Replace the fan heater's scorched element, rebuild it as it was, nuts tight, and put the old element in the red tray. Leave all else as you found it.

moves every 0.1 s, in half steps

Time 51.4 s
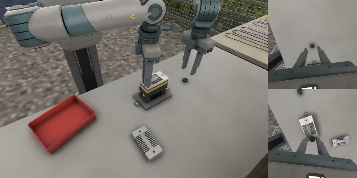C543 R512594362500600500500500400037e427537358 L564607395500600500553500415046e569530480

R498498501500650500500
R496498501500650500500e502484507
R496498501500650500500
R496498501500652500500
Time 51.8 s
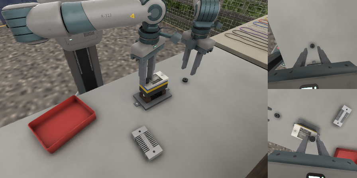C543 R511595362500600500427500432037e426534358 L564607395500600500553500415046e569530480

R498498501500652500500e504486507
R498498501500652500500
R498498499498650499500
R498498501498650499500e506482510
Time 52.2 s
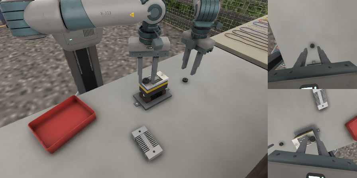C543 R512594362500600500400500508037e426531359 L564607395500600500553500415046e569530480

R496498501500644500500
R496498501500608500500
R496498501500560500476
R496498501500484500500e505504503
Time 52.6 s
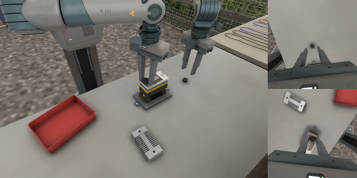C543 R511595362500600500425500566026e426528360 L564607395500600500553500415046e569530480

R498498501500420500500
R498498501500374500500
R498498501501356498500e506526493
R498498501502348501500
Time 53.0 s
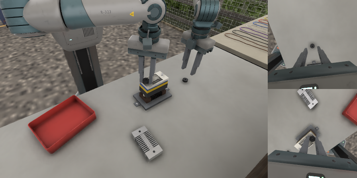C543 R511595362500600500402500520025e426531359 L564607395500600500553500415046e569530480

R498498499502348501500e507522498
R498498499502346501500
R498498499502348499500
R498498499501346498500e507520498
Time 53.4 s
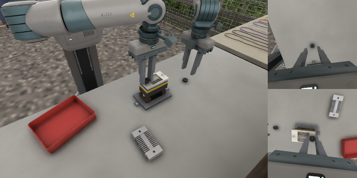C543 R511594362500600500419500441025e427534358 L564607395500600500553500415046e569530480

R498498501501346498500
R499498502501346498500
R499498502502348499500e506518500
R499498502502348499500
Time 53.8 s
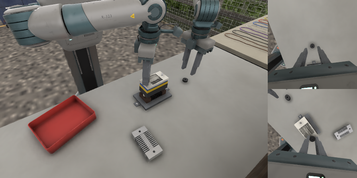C543 R511594362500600500490500401025e427536358 L564607395500600500553500415046e569530480

R499498502502346499500
R499498502502346501500e508518502
R498498501502346501500
R498498501502346501500
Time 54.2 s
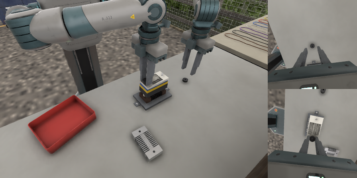C543 R511594362500600500559500419025e427538358 L564607395500600500553500415046e569530479

R498498501502346501500e507510504
R498498501502346501500
R498498501502348501500
R498498501502348501500
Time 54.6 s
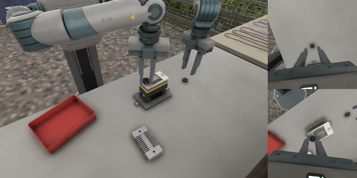C543 R511594362500600500599500489025e427540357 L564607395500600500553500415046e569530480

R498498501500346500500e508510502
R498498501500346500500
R498498501500346500500
R498498501500346500500e505506503
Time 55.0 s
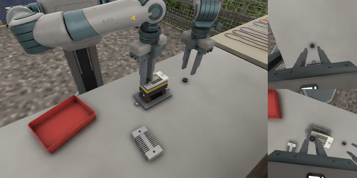C543 R511594362500600500567501574025e428542357 L564607395500600500553500415046e569530480

R498498501502354501500
R498498501500394500500
R498498501500438500500
hold
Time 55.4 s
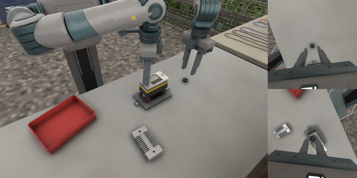C543 R511594362500600499509501600025e428542357 L564607395500600500553500415046e569530480

hold
hold
hold
R498498501500506500512
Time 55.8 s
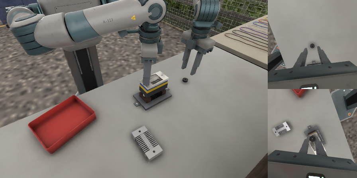C543 R511594362500600499506501600025e428542357 L564607395500600500553500415046e569530480

R498498501500518500500
R498498501500556500500
R496498501500596500500
R496498501501628498500e502492501
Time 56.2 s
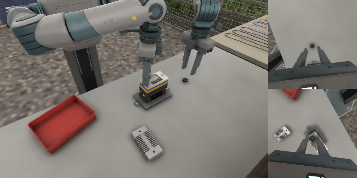C543 R512594362499600500528501596037e428542358 L564607395500600500553500415046e569530480

R496498501500644500500
R496496499498650499500
R498498501498652499500
R498498501498652499500e503496503
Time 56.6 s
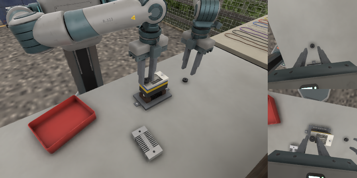C543 R511594362500600500588500547037e428541357 L564607395500600500553500415046e569530480

R498498501500650500500
R496496501500650500500e503488505
R498496501500650500500
R498498501498652499500
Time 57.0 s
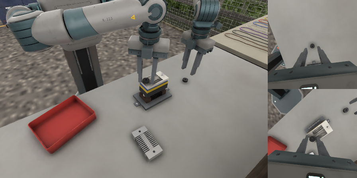C543 R511594362500600500595500467037e427539358 L564607395500600500553500415046e569530480

R498498501500652500500e503488505
R498498501500652500500
R496498501500650500500
R496498501500650500500
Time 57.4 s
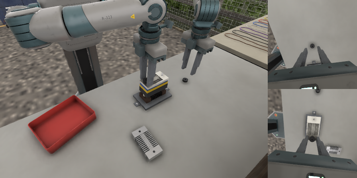C543 R512594362500600500549500413037e427537358 L564607395500600500553500415046e569530480

R496498501500650500500e503492503
R498498501500650500500
R498498501500652500500e504482507
R498498501500652500500
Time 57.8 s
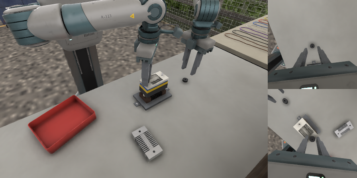C543 R511594362500600500470500405037e426535358 L564607395500600500553500415046e569530480

R498498501500652500500
R498498501500650500500
R496498501500650500500e504484507
R496498501500650500500
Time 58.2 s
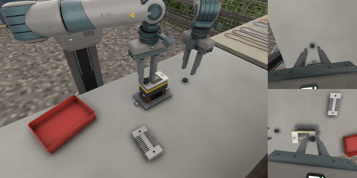C543 R512594363500600500410501457037e426533359 L564607395500600500553500415046e569530480

R496496499500652500500
R498498501500652500500e506482510
R498498501500644500500
R498498501500608500500
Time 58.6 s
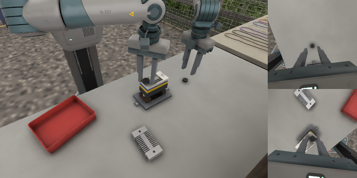C543 R511594362500600500411500546037e426529360 L564607395500600500553500415046e569530480

R498496501498558499476
R496498501500484500500
R496498501500420500500
R498498499500376500500e505520497
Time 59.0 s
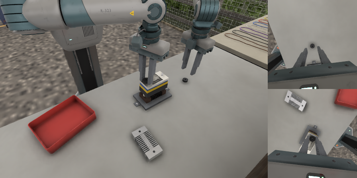C543 R511594363500600500417500555026e426529360 L564607395500600500553500415046e569530480

R498498499500356500500
R498498499500348500500
R498498499502346501500e507526498
R498498499502346501500
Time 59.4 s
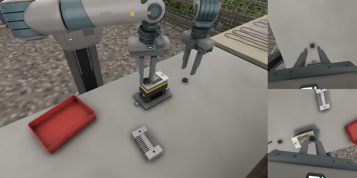C543 R511594363500600500402500479026e426532359 L564607395500600500553500415046e569530479

R498498499502346501500
R498498499501346498500e507520498
R500498500501346498500
R500498500501346498500
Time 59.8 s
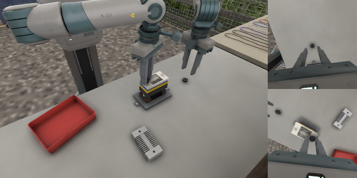C543 R511594362499600500450500413026e427535358 L564607395500600500553500415046e569530479

R500498500502346499500e506518500
R500498500502346499500
R499498502502346499500
R499498502502346499500e506518500
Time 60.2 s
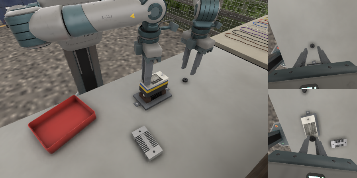C543 R511594362500600500521500402026e427537358 L564607395500600500553500415046e569530479

R499498502502346499500
R499498502502346501500e507510504
R499498502502346501500
R499498502502346501500
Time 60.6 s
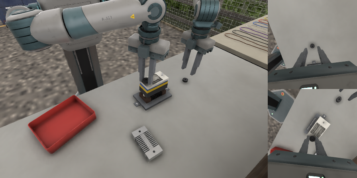C543 R511594362500600499591500459026e427539357 L564607395500600500553500415046e569530480

R499498502502346501500
R499498502502346501500e509508505
R497498503502346501500
R497498503502346501500
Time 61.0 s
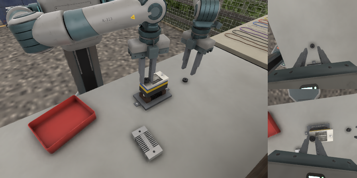C543 R511594362500600500592500540026e428541357 L564607395500600500553500415046e569530480

R497498503500346500500
R498498501500346500500e508512502
R498496501500354500500
R498498501500394500500
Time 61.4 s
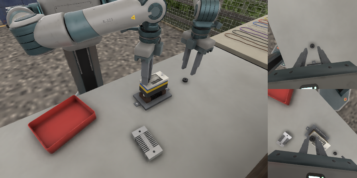C543 R512594362500600499532500595026e428542357 L564607395500600500553500415046e569530480

R498498501500438500500
hold
hold
hold
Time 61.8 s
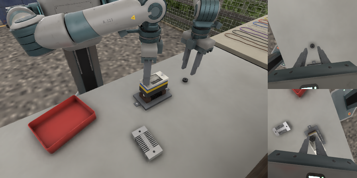C543 R512594362500600499506500600026e428543357 L564607395500600500553500415046e569530480

hold
R496498501500506500511
R496498501500518500500
R496498501500556500500e505498503
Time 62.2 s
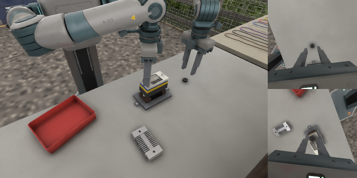C543 R512594362500600500508500600037e428543357 L564607395500600500553500415046e569530480

R496498501500596500500
R498496501500630500500e505492505
R498496501500644500500
R498496501500648500500
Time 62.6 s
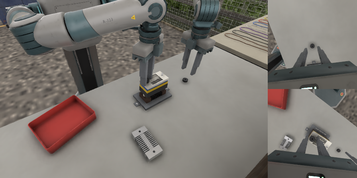C543 R512594362500600500562500578037e428542357 L564607395500600500553500415046e569530480

R498498501500650500500e503492505
R496498501500650500500
R496498501498650499500
R496498501498650499500e503492503
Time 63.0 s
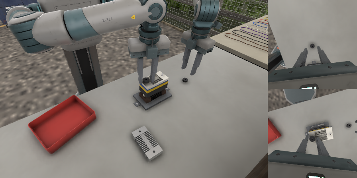C543 R511594362500600500598500518037e427540357 L564607395500600500553500415046e569530480

R498498501500650500500
R498498501500650500500e505488505
R498498501500650500500
R496498501499652502500
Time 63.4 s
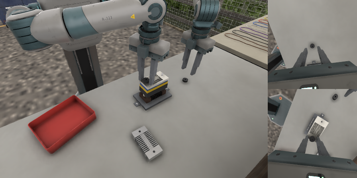C543 R511594362500600500574500433037e427539358 L564607395500600500553500415046e569530480

R498498501500652500500e503490505
R498498501500652500500
R498498501498650499500
R496498501500650500500e503488505
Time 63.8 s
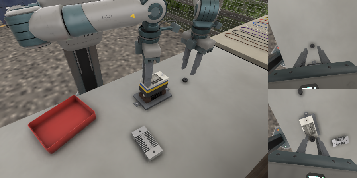C543 R512594362500600500501500400037e427537358 L564607395500600500553500415046e569530480

R496498501500650500500
R496498499500650500500
R498496501500650500500e502486507
R498498501500650500500
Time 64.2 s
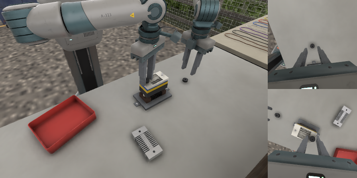C543 R511594362500600500428500431037e426534358 L564607395500600500553500415046e569530480

R498498501500650500500
R498498501500650500500e504484507
R496498501498650499500
R496496501498650499500
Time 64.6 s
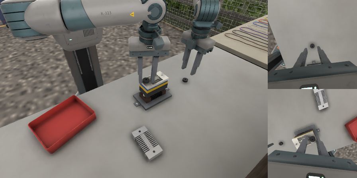C543 R512594362500600500400500506037e426531359 L564607395500600500553500415046e569530480

R498498501498644499500e503480511
R498498501500608500500
R498498501500560500476
R498498501500484500500
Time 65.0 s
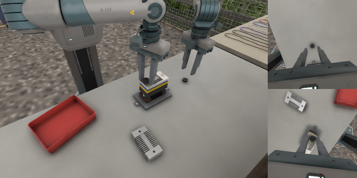C543 R512594362500600500424500564035e426528360 L564607395500600500553500415046e569530480

R496498501500420500500
R496498499502376499500
R498498499502356499500e503524495
R498498499502350499500
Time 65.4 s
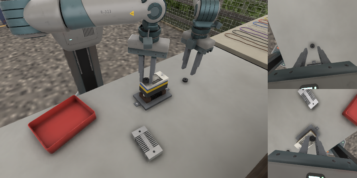C543 R511594363500600500402500519026e426531359 L564607395500600500553500415046e569530480

R498498499500346500500
R498498499500346500500
R498498499501346498500e507520498
R498498499501346498500
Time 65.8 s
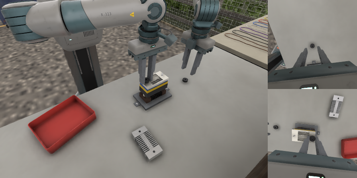C543 R511594363500600500420500440026e426534358 L564607395500600500553500415046e569530479

R500496500501346498500
R500496500502346499500e508518500
R500496500502346499500
R500496500502346499500
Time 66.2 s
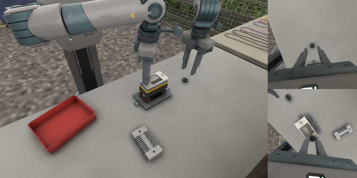C543 R511594362499600500490500400026e427536358 L564607395500600500553500415046e569530479

R499494502502346499500e508514502
R499494502502346499500
R499494502502346499500
R499494502502346499500e508512502
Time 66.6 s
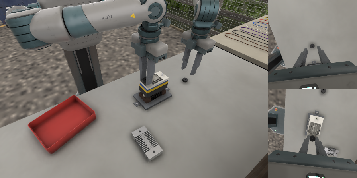C543 R511594362499600500567500426026e427538358 L564607395500600500553500415046e569530479

R499494502502346499500
R499492502502346501500
R499492504502346501500
R499492504502348501500e509510505
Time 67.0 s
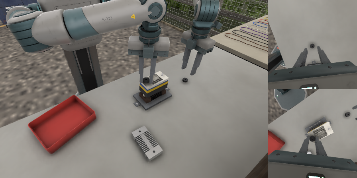C543 R511594362500600500600500500026e428540358 L564607395500600500553500415046e569530480

R497494503502348501500e507506504
R498496501500348500500
R498496501502346499500
R498496501502346499500e504510501
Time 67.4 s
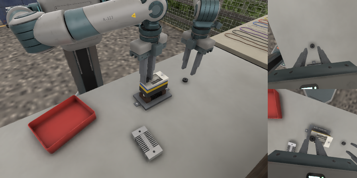C543 R512593362499600500575501567026e428541358 L564607395500600500553500415046e569530480

R498496501502354499500
R496496501500394500500
R496498501500440500500
R496498501500476500500
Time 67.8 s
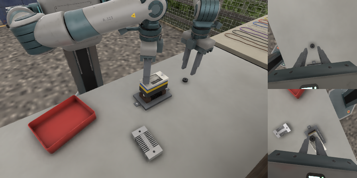C543 R511593362500600500509500600026e428542358 L564607395500600500553500415046e569530480

hold
hold
hold
R496476499
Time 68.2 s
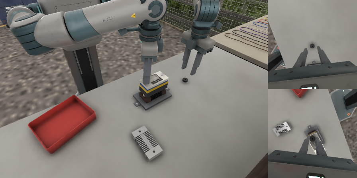C543 R511593362500600500506500600026e428542357 L564607395500600500553500415046e569530480

R491456494500504500500
R474448472500518500500
R453460446500536500500
R433490420498552499500e439496459
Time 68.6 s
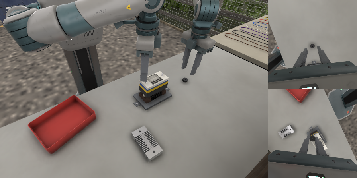C543 R508586358500600500517500599026e426539357 L564607395500600500553500415046e569530480

R420520406500560500500e427512449 L496496499
R418550403500562500500e423530446
R422570406500560500500e427546449
R427582412500558500500e430552454
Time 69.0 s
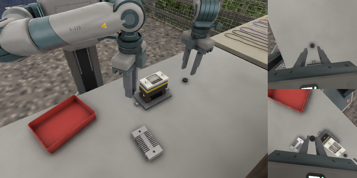C543 R497592344500600500544500590026e413542348 L564607394500600500553500415046e569530479

R428588414500556500500
R428588414498556499500
R429588417498554499500
R440576430498544499500
